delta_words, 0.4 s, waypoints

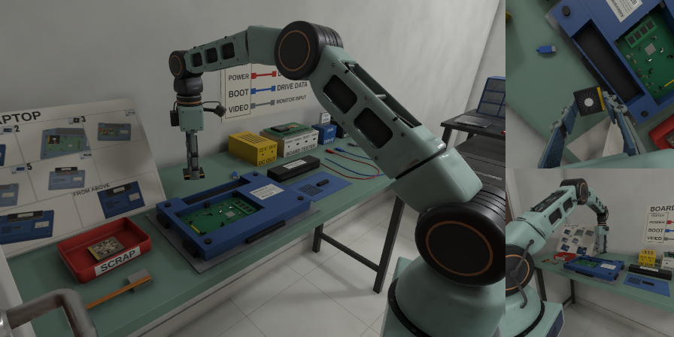R -160 366 798, 0 100 1, 28 1 -96, 55. Base. Camera 440, 1 42 91, 100 -3 0

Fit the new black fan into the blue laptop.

R right 30 near 80 cw 33 close 9 B500500500
